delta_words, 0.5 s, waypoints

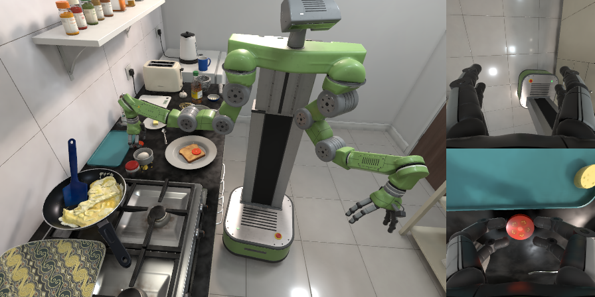R -443 841 1025, 0 100 0, 7 0 100, 41, tips 18 -30 131, 18 28 130, -18 28 130, -18 -28 130. L 569 777 510, -19 97 -16, -98 -17 13, 126, tips 18 74 147, 18 -74 147, -18 -74 147, -18 74 147. Base. Camera 848, 2 65 76, 100 -2 0

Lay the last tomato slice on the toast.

R down 13 tipaway 0 close 8t500506500i500495500m500495500r500504500 L right 0 B500500500
